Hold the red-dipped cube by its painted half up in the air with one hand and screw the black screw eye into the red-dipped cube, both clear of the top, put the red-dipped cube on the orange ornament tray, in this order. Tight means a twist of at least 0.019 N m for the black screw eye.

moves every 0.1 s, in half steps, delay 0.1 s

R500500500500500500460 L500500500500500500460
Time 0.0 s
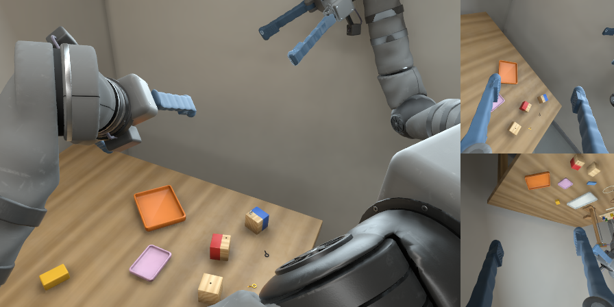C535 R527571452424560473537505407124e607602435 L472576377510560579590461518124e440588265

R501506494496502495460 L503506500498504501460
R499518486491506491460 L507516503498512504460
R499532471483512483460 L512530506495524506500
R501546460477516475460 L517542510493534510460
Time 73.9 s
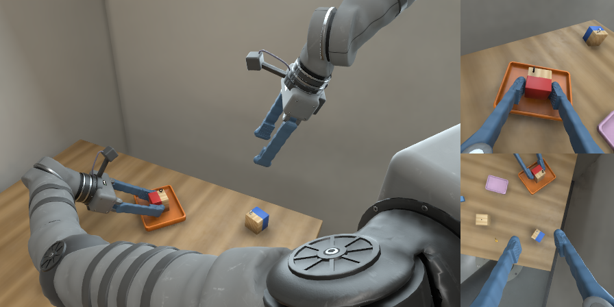C535 R520605404466592518505483598060e609508426 L460662423573557537545500411051e455605330

hold
L497488500
L493470497
L485446493
L476428488
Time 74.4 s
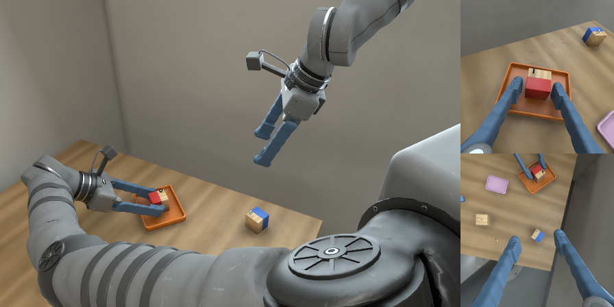C535 R520605404466592518505483598060e609508426 L460660423573557537545500410051e454604329

L468422483
L467426482
L471440484
L478454486
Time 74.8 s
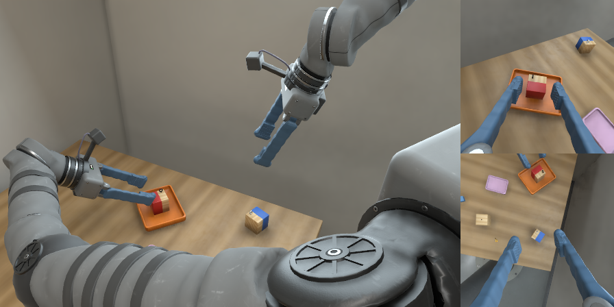C535 R520605404466592518505483598060e609508426 L455648421573557537545500411051e449599325

L486472491
hold
hold
hold
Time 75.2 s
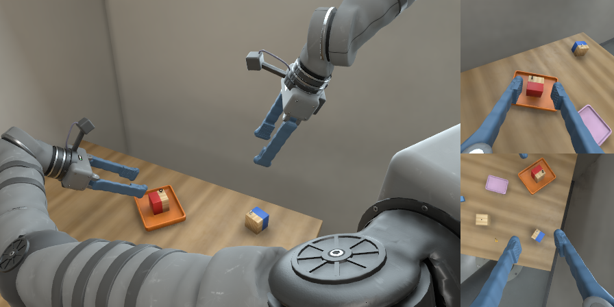C535 R520605404466592518505483598060e609508426 L452641419573557537545500411051e447596324

hold
hold
hold
hold
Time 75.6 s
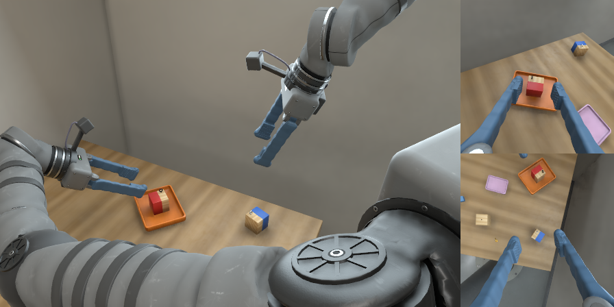C535 R520605404466592518505483598060e609508426 L452641419573557537545500411051e447596324

hold
hold
hold
hold
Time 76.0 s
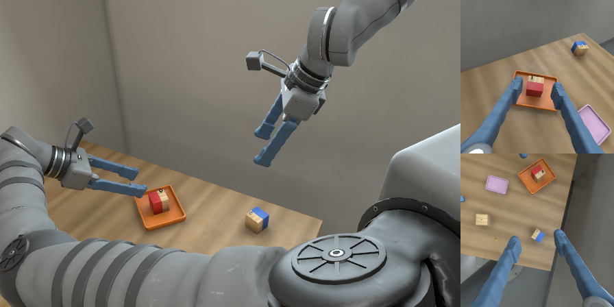C535 R520605404466592518505483598060e609508426 L452641419573557537545500410051e447596324

done
